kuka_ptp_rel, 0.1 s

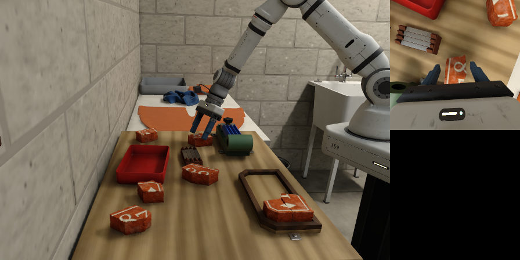R joints 50 42 108 61 25 -109, 494 -388 47, 46 3 -89, 6 -100 0, 74. Torso joints 557. Base. Camera 1018 586 436, -44 -84 -32, -89 45 3

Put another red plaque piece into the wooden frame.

PTP_REL {A1 0.01, A2 0.46, A3 -0.08, A4 0.75, A5 -0.16, A6 -0.83}
